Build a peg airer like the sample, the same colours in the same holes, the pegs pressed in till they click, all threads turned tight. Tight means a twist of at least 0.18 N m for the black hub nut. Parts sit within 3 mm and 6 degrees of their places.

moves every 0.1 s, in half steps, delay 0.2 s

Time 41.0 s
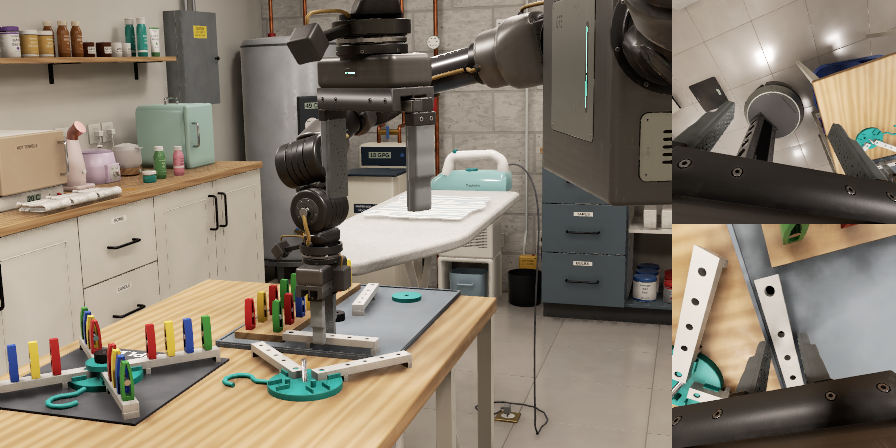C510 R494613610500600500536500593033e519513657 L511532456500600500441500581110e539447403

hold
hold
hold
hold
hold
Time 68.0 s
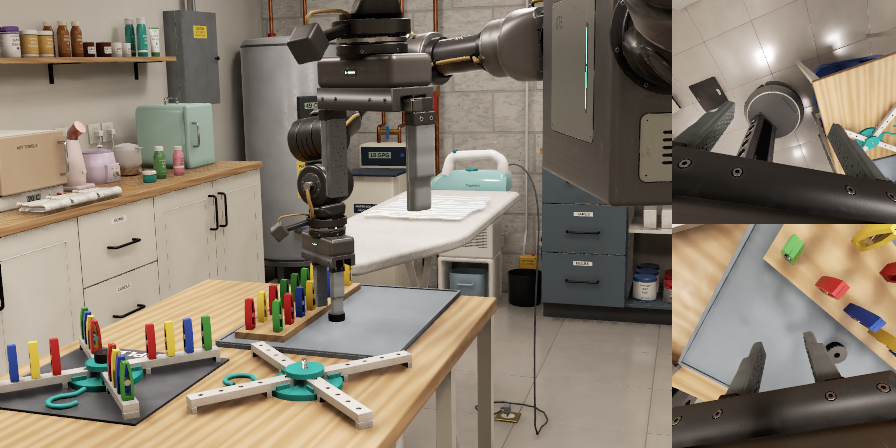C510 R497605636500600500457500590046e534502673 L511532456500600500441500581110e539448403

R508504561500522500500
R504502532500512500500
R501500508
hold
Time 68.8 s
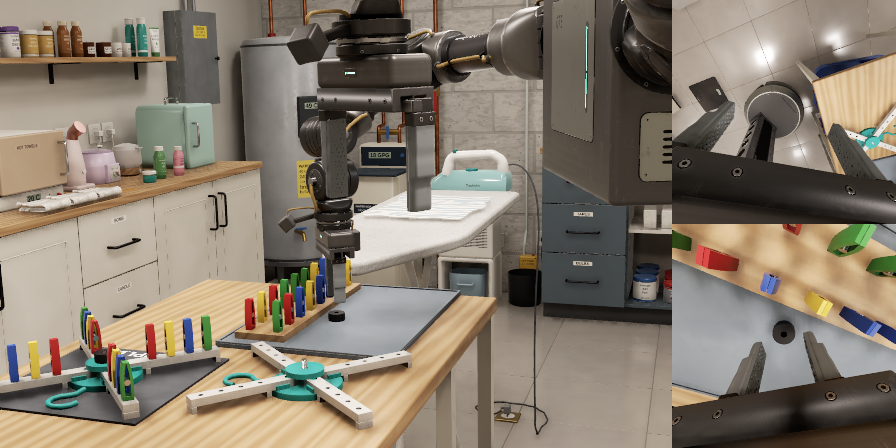C510 R499606651500600500476500597046e541501678 L511532456500600500441500581110e539447403

R500534498
R500528500
R500522500
R500516500
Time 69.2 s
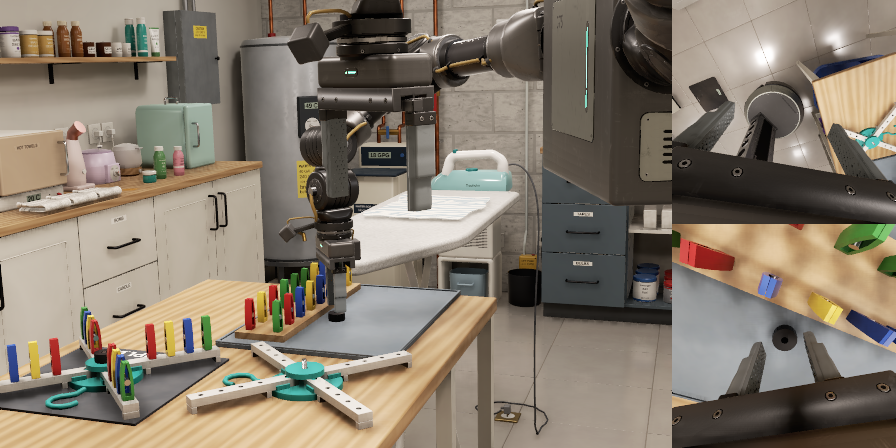C510 R499612651501600500476500597046e539504677 L511532456500600500441500581110e539447403

hold
hold
hold
R500500498500500500460
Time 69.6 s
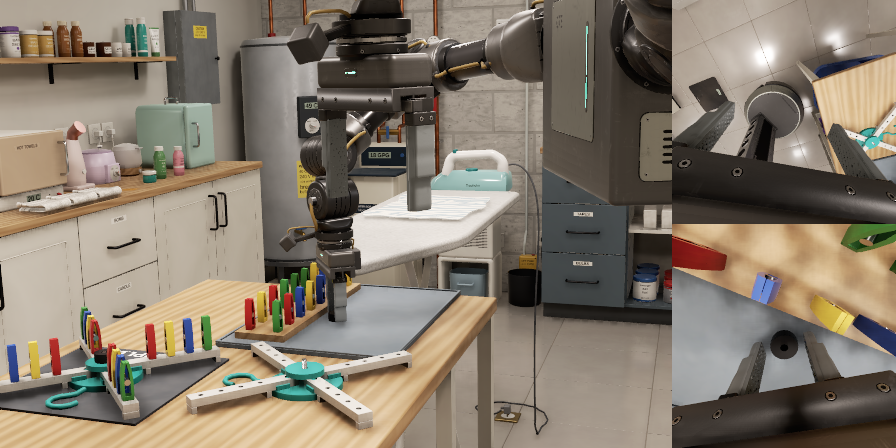C510 R499615651501600500475500597046e539506676 L511532456500600500441500581110e539447403

R500500498500500500460
R500500500500500500460
R500500500500500500471
hold
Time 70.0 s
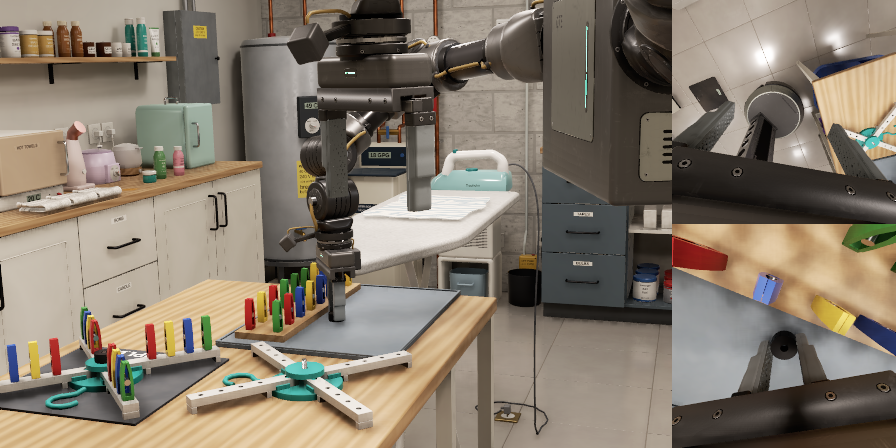C510 R499615651501600500475500597027e539506676 L511532456500600500441500581110e539447403

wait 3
R500482500
R500464496500498500500
R496452472500484500500
R492452439500468500500
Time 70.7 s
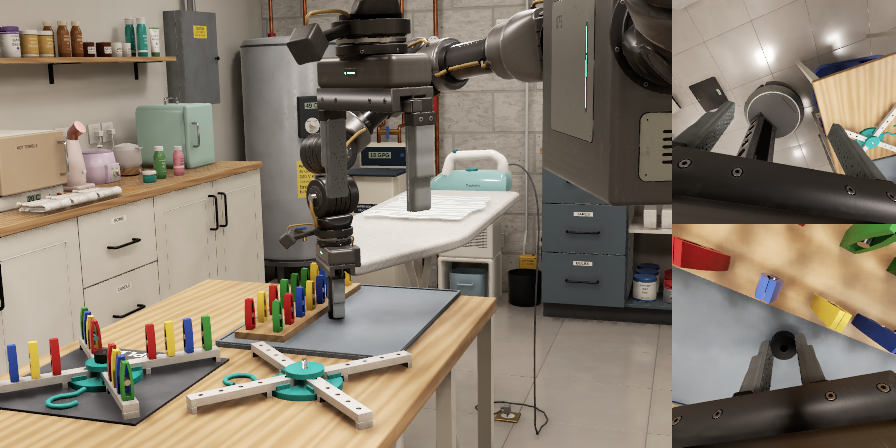C510 R499611651500600500475500597027e539504677 L511532456500600500441500581110e539447403

R488464415500450500500
R485476401500436500500e443484458
R483486399500430500500e432484445
R484492395500428500500e430492437
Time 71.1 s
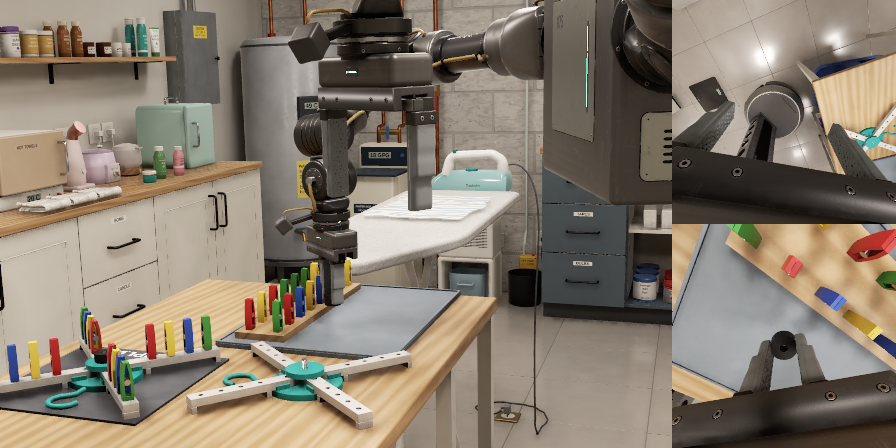C510 R497603635500600500444500583027e532500672 L511532456500600500441500581110e538447403

R487496399500430500500
R487498397500430500500
R485500397500432500500
R484498395500430500500
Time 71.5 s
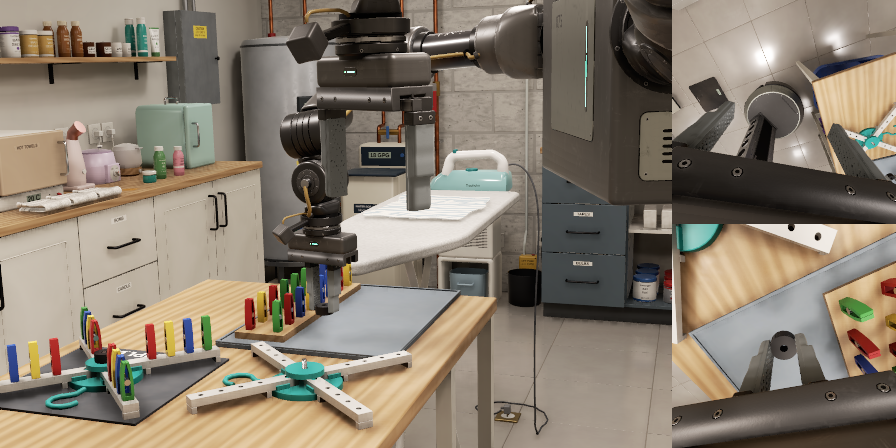C510 R494602613500600500410500543027e517499657 L511532456500600500441500581110e538447403

R485500397500430500500
R487500397498430500500e452494412
R485500397498430500500
R485502399500432500500
